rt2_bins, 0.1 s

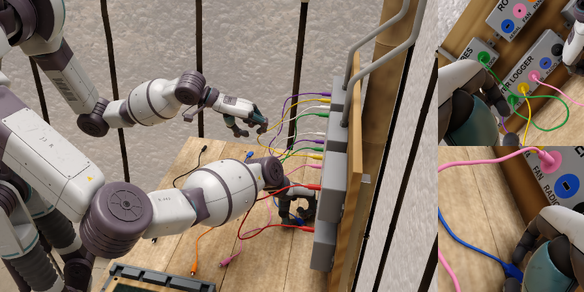R 798 -47 0, 17 -15 -97, 84 53 7, 13, tips 24 35 132, 26 83 135, 9 54 93. L 666 180 170, 49 15 -86, -85 33 -42, 14, tips 24 -34 133, 26 -83 135, 9 -54 93. Base. Camera 571 -1038 872, -1 85 -52, 100 2 0

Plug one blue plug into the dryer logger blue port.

0 129 128 129 128 128 128 238 129 130 128 129 127 128 128 128 128 128 128 128 128 128 128 224 128 128 128 128 128 128 128 128 128 128 128 128
